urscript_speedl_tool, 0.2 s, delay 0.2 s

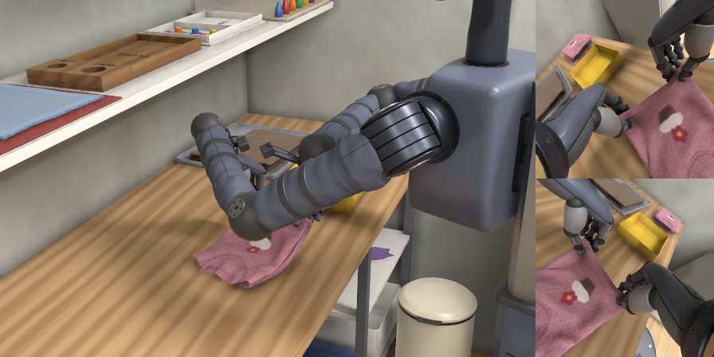R 56 703 1441, -19 98 -4, 18 7 98, 3, tips 16 35 125, 23 54 126, 3 52 126, -13 47 122, -28 49 110. L -47 705 1519, 3 99 -17, -76 -9 -65, 4, tips 16 -33 125, 22 -53 126, 5 -51 126, -13 -47 122, -28 -49 110. Base. Camera 798, -1 39 92, 100 2 0

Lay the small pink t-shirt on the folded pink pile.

speedl(in_tool([0.004, -0.005, 0.001, 0.00, 0.00, 0.00]), a=5) # right
rq_move(255) # right
set_thumb([0.000, 0.000, 0.000]) # right
set_index([0.000, 0.000, 0.000]) # right
set_middle([0.000, 0.000, 0.000]) # right
set_ring([0.000, 0.000, 0.000]) # right
set_little([0.000, 0.000, 0.000]) # right
speedl(in_tool([0.000, 0.003, 0.003, 0.00, 0.00, 0.00]), a=5) # left
rq_move(255) # left
set_thumb([0.000, 0.000, 0.000]) # left
set_index([0.000, 0.000, 0.000]) # left
set_middle([0.000, 0.000, 0.000]) # left
set_ring([0.000, 0.000, 0.000]) # left
set_little([0.000, 0.000, 0.000]) # left
set_base([0.006, 0.000, 0.01])
